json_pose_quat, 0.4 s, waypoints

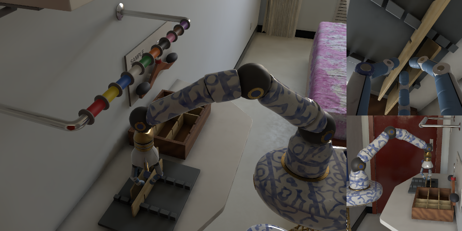R 600 131 75, 1 0 -100, 97 -26 1, 21, tips 0 -18 146, 16 9 147, -16 9 147. Base. Camera 414 858 873, 10 -81 -58, -99 -12 -1
{"arm": {"position": [0.600, 0.131, 0.075], "rotation": [0.003, 0.794, 0.609, 0.002], "gripper": 0.021, "thumb": [0.000, -0.018, 0.146], "index": [0.016, 0.009, 0.147], "middle": [-0.016, 0.009, 0.147]}, "base": [0.000, 0.000, 0.000]}

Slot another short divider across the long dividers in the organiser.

{"arm": {"position": [0.601, 0.131, 0.065], "rotation": [0.005, 0.793, 0.609, -0.001], "gripper": 0.007, "thumb": [0.000, -0.012, 0.146], "index": [0.010, 0.005, 0.147], "middle": [-0.008, 0.005, 0.147]}}
